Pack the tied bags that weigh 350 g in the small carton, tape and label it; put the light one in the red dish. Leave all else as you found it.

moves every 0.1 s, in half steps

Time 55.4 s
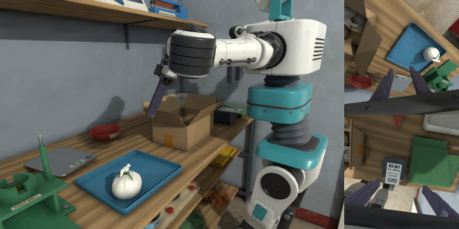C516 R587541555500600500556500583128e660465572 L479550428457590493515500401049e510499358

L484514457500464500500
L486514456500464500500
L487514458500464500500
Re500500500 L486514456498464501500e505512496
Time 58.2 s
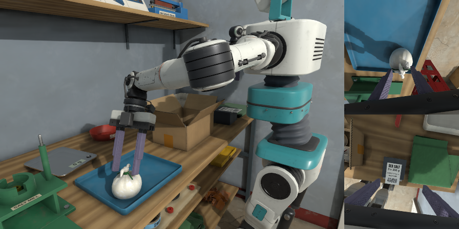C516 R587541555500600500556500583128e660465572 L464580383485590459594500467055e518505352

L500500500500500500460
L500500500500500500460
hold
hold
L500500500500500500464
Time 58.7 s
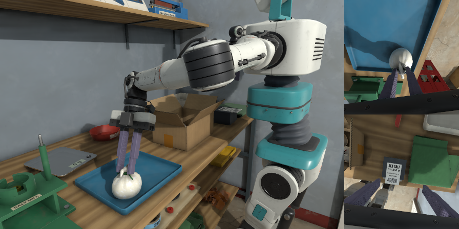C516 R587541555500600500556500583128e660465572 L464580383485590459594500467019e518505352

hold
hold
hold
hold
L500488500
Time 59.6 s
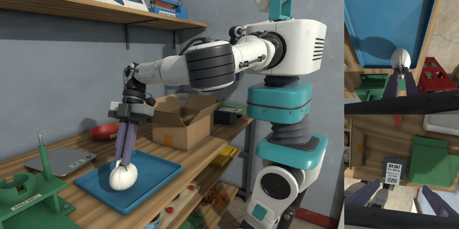C516 R587541555500600500556500583128e660465572 L462574385482590460591500459016e518505351

L455484529500534500500
L449492534500534500500
L444494538500536500500
L442494538500536500500
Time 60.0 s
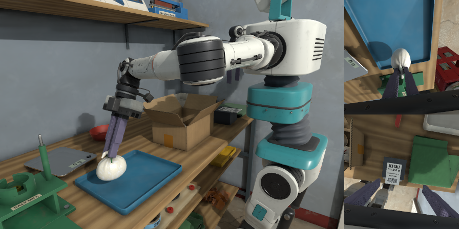C516 R587541555500600500556500583128e660465572 L450571393471590467574500433016e514502355

L442494540501534502500
L441494541501534502500
L441494541500536500500
L442494540500536500500
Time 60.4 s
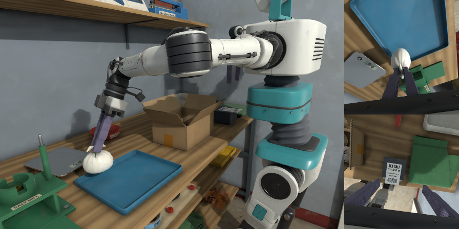C516 R587541555500600500556500583128e660465572 L436570401464590476554499416016e508499360

L442494540501536502500
L443492542501536502500
L443492542501534502500
L442494540501534502500
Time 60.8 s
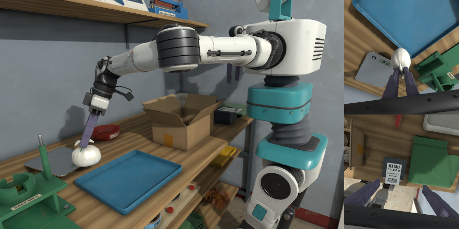C516 R587541555500600500556500583128e660465572 L423569411459590488529500404016e503497366

L442494540499536503500
L445494542499536503500e477486536
L445492542500534500500e475484541
L442490540500534500500e474488546
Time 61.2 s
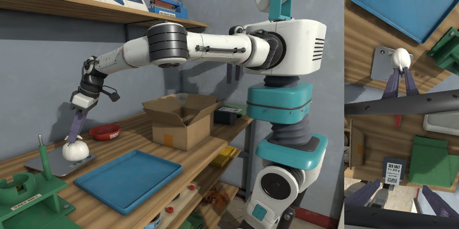C516 R587541555500600500556500583128e660465572 L412569419457590498505500400016e497494374

L445494542501534502500
L445494542501536502500
L446494539499536503500
L449494536499534503500
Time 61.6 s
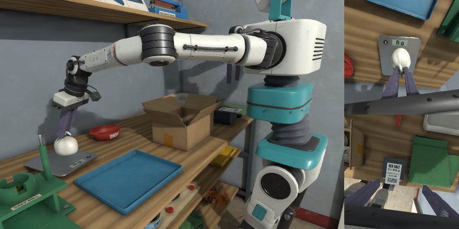C516 R587541555500600500556500583128e660465572 L398568429458590512474501403016e491494386

L455500534498534501500
L460514530498528501500
L464528524499520503500
L479538512499510503500
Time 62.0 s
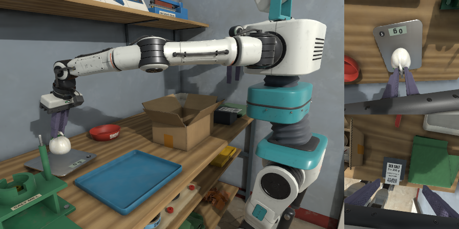C516 R587541555500600501556500583128e660465572 L389571436462590520454501411016e487501404

L494542502499502503540
L499524496
L499506498500500500500
hold
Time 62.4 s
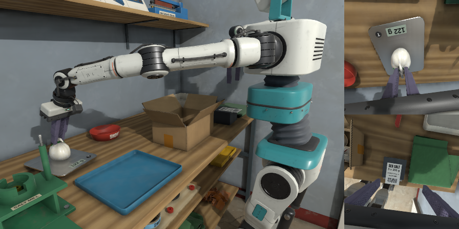C516 R587541555500600500556500583128e660465572 L388577436461590521453500412026e487505407

hold
hold
hold
hold
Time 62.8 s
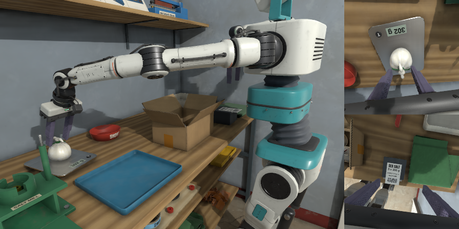C516 R587541555500600500556500583128e660465572 L388577436461590520453500412056e487505408

hold
R500502506500514500500 L499500498500500500460
R500506511501528502500 L499500498500500500460
R499508513503532503500e509518507 L500500500500500500460
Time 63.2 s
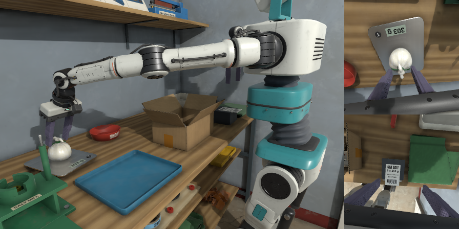C516 R587542557499600501565500576128e660466572 L388577436461590520453500412049e487505408

R500506513504532505500 L501498502500500500460
R501506515503534503500 L500486500500500500473
R501506515503532503500 L501472504500502500500
R500506513505532502500 L510458528500506500500
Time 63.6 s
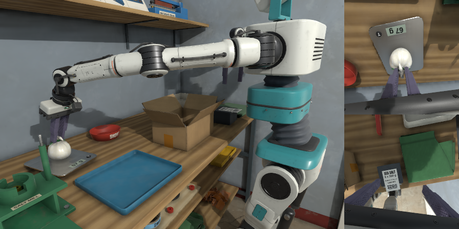C516 R587543559497600503580500560128e662468573 L388575436462590520453500412019e487503407

R500506513505532502500e497496499 L524452559501512502500e500462483
R501508515503532503500e502514506 L532466580501514502500
R501506515503528501500e501518508 L537486589502514499500
R501504508503518501500 L538494597502516499500
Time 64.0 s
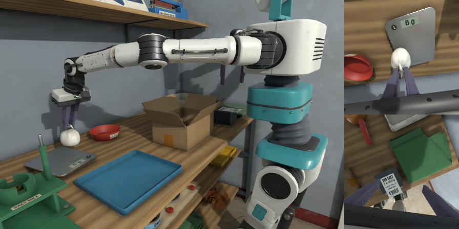C516 R587545563497600507593500536128e662470574 L394568452464590524444500417017e487497405

L537494595500514500500
L539496594502514499500
L540496596503514501500
L539498594501514502500e498492541
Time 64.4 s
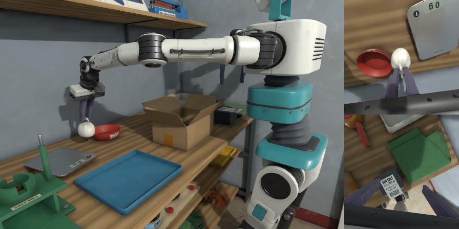C516 R587545563497600508594500533128e662470574 L403567474466590529436500423016e486497412

L536498593500514500500e502494551
L537498595502514499500e503500554
L538506591502514499500
L527530569501512502500
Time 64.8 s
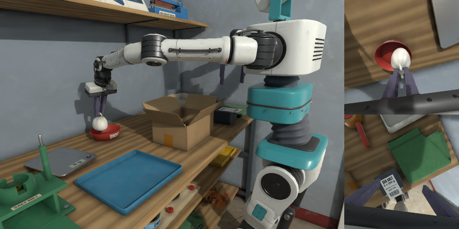C516 R587545563497600508594500534128e662470573 L411568495470590532428501431016e487496424

L519550546501510502500
L510554522
L502546506500500500532
L500526500
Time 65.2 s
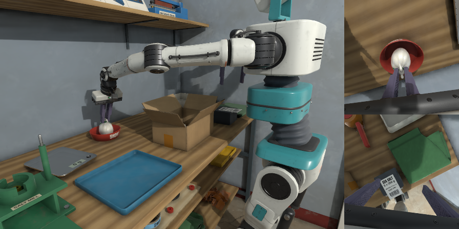C516 R587545563497600508594500534128e662470573 L413580501471590533425500434016e488503430

hold
hold
hold
hold
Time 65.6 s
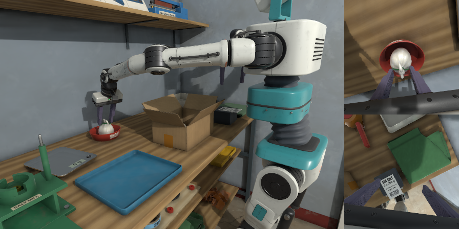C516 R587545563497600508594500534128e662470573 L413580501471590533425500434048e488504430

hold
hold
L516460490
L534424483e488438434
L553418500e495432446
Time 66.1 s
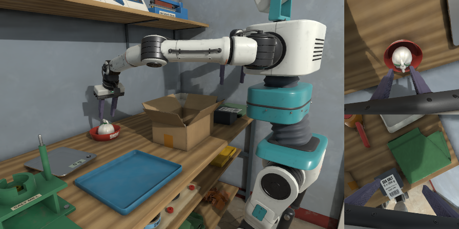C516 R587545563497600508594500534128e662471573 L418570499470589534425500434048e487497423

L568436522
L567454526496488495500
L561466516493474492500
L564468511492470490500
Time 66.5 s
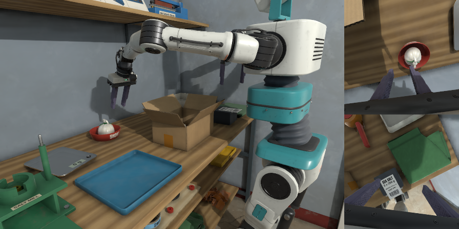C516 R587545563497600508594500534128e662470574 L431560504469591529432500427048e488486420

L567470507491468488500
L567472507491468486500
L564476506492470484500e512468532
L560480506492472479500
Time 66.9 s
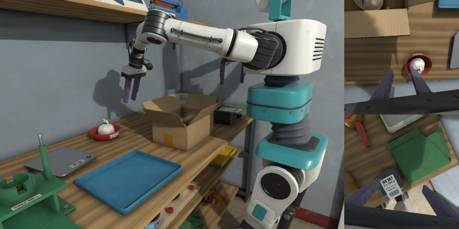C516 R587545563497600508594500534128e662470573 L447554506474596514454501411048e490479425

L555484503491476476500
L553488504490478474500
L553490506490478472500
L553488506492478471500
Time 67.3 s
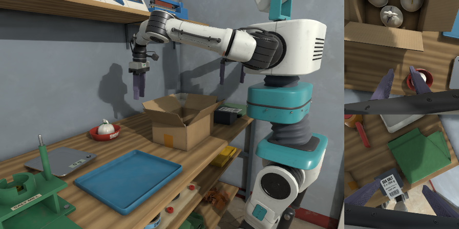C516 R587545563497600508594500534128e662470573 L457551507490599505469502405048e492478433

L553488506492478473500
L553488506492478473500
L553490506492478473494
L550492507494480472500
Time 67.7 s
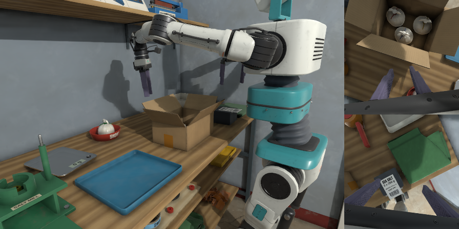C516 R587545563497600508594500534128e662470574 L471548508513599500488501401048e493480440

L545492507498482471487
L543492506501484468500
L541494506503486467493
L540496509503486467500
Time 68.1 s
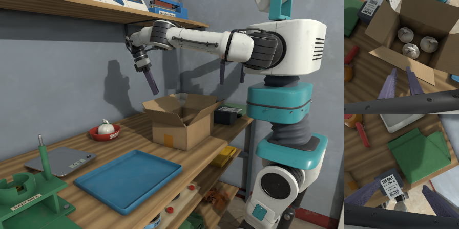C516 R587545563497600508594500534128e662470574 L480546510537593503501503400028e493484442

L540494509503486467493e500518504
L539494507503486469500
L539494507503484469493
L540494509505484466500
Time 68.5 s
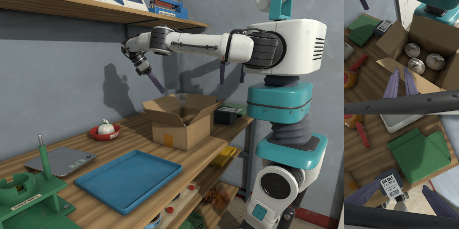C516 R587545563497600508594500534128e662470574 L489545512558581512514504401015e492488442

L540494509505486466494
L537492508503486467500
L538490510503486467493
L538492510503486467500e492540477
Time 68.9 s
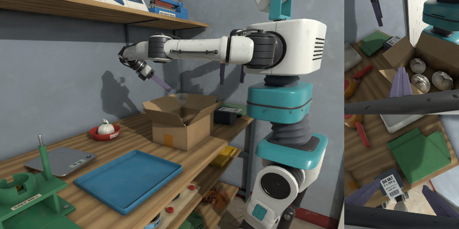C516 R587545563497600508594500534128e662470574 L498543514574564521525502403000e491495439

L532492507503486469500e491542476
L519494506502492482500e498530482
Le500510494
L502500499499500498500
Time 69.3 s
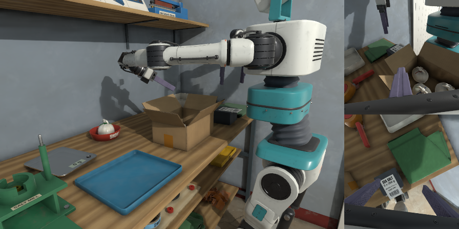C516 R587545563497600508594500534128e662471573 L501542515580555525530500405000e489501436

hold
hold
B500500501
B500500507
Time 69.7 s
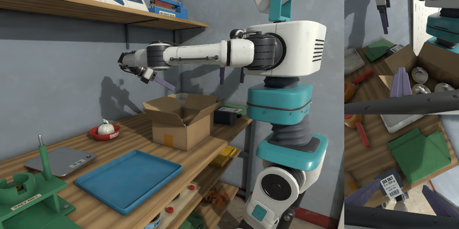C516 R587545563497600508594500534128e662471573 L501542514580554525531499405000e489501436

B500500518
B501500531
R497500499 B501500543
L497500499 B501500553
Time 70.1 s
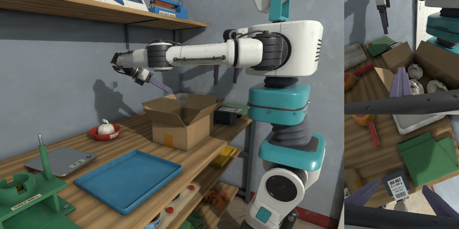C516 R577545560496600508591500542128e651471577 L496542505577555532539499408000e491501425

B501500562
L499500498 B501500568
B501500572
R499500498500498500500 B501500573
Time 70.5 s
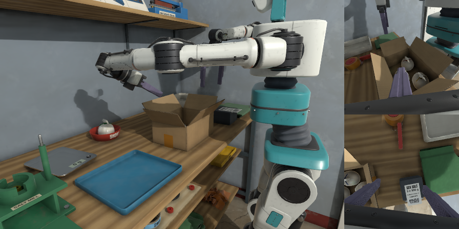C516 R551545549494600507578500562128e623471583 L486542475568554550559500420000e499501400

B501500573
R500500500500500500500 B501500570
B501500564
L500500500500500500500 B501500556
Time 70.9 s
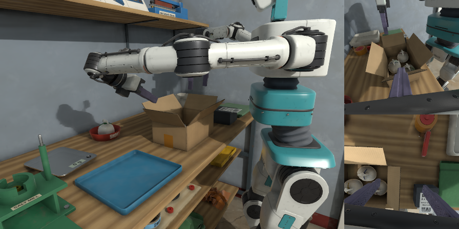C516 R534545536494600506565500576128e594471582 L483542451557554562574500432000e512501377

B500500547
B500500537
R501500502 B501500525
R501500502 L501500502 B501500512
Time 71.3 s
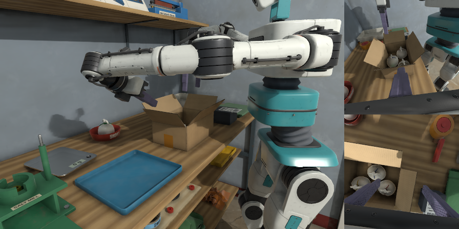C516 R524545525493600505555500583128e578471579 L483542435549554568581500442000e521501365

R501500504 L500500504
hold
hold
hold
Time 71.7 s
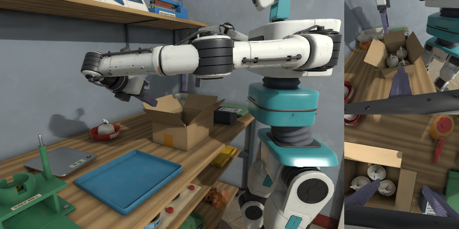C516 R524545526493600505555500583128e578471579 L483542436549554568581500442000e521501365

L512536521500502500500e501528502
R501506502 L525568546
R503540503500502500500 L533568554500502500500
R505572502500504500500 L532550552
